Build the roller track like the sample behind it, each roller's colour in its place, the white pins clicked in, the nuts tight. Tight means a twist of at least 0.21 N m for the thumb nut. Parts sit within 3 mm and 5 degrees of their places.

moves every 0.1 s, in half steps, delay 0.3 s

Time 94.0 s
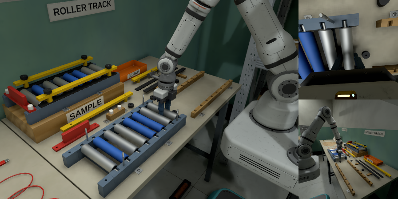C532 R520645461500600500561500579036e563507447

R493466611500436500500
R492490623500430500500
R491498626502428499500
R492500627502428499500
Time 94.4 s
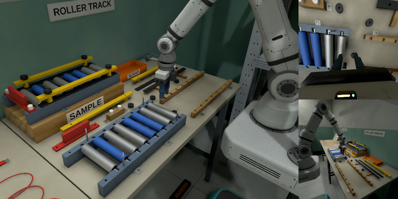C532 R519630475499600500540500592036e574501448

R492500627502428499500
R492502627500428500500
R491502626501428502500
R491500621503430501500
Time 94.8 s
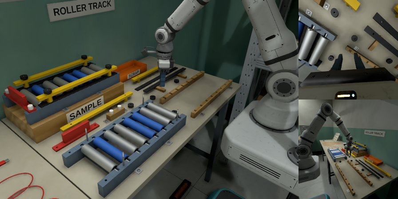C532 R518629500500600500491500600036e573505460

R493500616503434501500
R495500599502444499500
R496500580500454500500
R496500555500466500500
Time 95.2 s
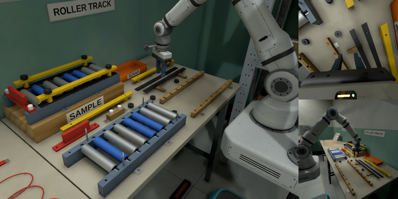C532 R518629525500600500445500584036e571513473

R497500536501478502500
R498500517503490501500
hold
hold
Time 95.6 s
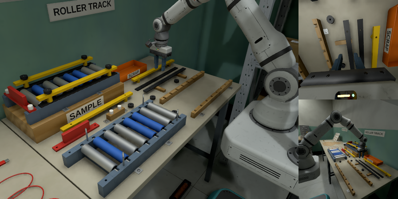C532 R517629540500600500423501564036e569520482

hold
hold
hold
hold
R515510519
